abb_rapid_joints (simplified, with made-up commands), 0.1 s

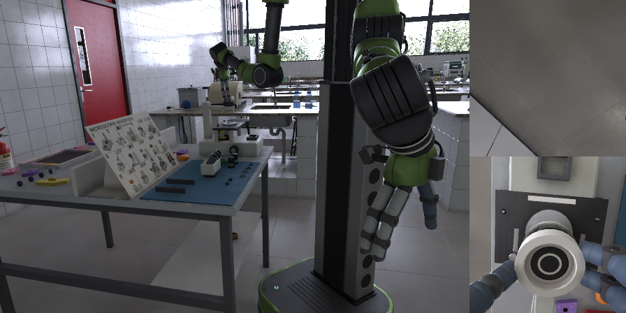R joints 80 1 114 -31 -89 -144, 89 -630 293, -9 6 -99, 57 82 0, 46, tips 0 -31 145, 12 33 147, -12 32 146. L joints 41 33 50 -27 -113 -45, 443 593 176, 0 0 -100, -100 0 0, 126, tips 0 75 145, 12 -74 147, -12 -74 147. Torso joints 819. Base. Camera 889 856 438, -47 -84 -27, -87 50 -4
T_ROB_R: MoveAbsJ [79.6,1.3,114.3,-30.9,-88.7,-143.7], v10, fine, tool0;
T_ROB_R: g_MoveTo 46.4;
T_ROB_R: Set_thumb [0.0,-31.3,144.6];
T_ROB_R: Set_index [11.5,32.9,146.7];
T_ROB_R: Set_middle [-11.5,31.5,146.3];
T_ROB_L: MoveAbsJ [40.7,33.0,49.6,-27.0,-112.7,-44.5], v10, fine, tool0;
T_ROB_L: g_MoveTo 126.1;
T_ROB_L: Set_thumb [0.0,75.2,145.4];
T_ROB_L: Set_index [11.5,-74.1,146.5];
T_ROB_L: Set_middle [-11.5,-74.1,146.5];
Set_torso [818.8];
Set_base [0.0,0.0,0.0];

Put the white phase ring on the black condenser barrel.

T_ROB_R: MoveAbsJ [79.6,1.6,113.9,-30.5,-88.7,-143.4], v20, fine, tool0;
T_ROB_R: g_MoveTo 31.7;
T_ROB_R: Set_thumb [0.0,-11.2,139.5];
T_ROB_R: Set_index [11.5,13.8,142.6];
T_ROB_R: Set_middle [-11.5,14.9,142.3];
Set_base [0.1,0.1,0.0];
